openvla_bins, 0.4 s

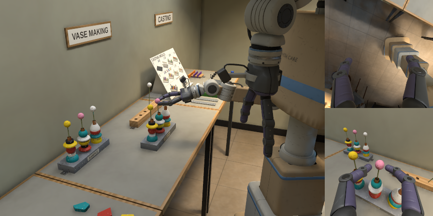R -6 -32 1278, -96 25 14, 1 -44 90, 31, tips 0 -25 146, 0 23 147. L 195 50 589, 1 93 38, -3 -38 93, 126, tips 0 75 146, 0 -74 147. Base. Camera 640, -1 -93 -38

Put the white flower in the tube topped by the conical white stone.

157 121 147 128 135 132 70 128 128 128 128 128 128 128 128 128 128 128 128 255 128 128 128 128 128 128 128 128 128
